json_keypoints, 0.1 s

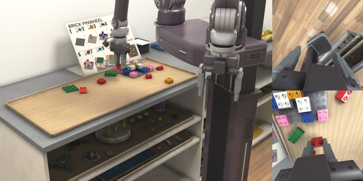R 150 -521 85, 1 0 -100, -41 91 -1, 30. L 187 336 281, 1 1 -100, 71 -71 0, 94. Base. Camera 837 1161 742, -38 -83 -40, -91 42 -1
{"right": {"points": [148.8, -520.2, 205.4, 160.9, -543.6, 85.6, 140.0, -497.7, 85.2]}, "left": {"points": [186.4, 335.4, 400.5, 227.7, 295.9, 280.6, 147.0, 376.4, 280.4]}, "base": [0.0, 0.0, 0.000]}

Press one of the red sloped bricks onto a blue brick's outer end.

{"right": {"points": [108.9, -554.2, 202.5, 113.4, -564.6, 82.6, 106.0, -545.9, 82.4]}, "left": {"points": [186.3, 335.3, 400.5, 227.7, 295.9, 280.6, 146.9, 376.4, 280.5]}, "base": [-0.1, 0.0, 0.000]}
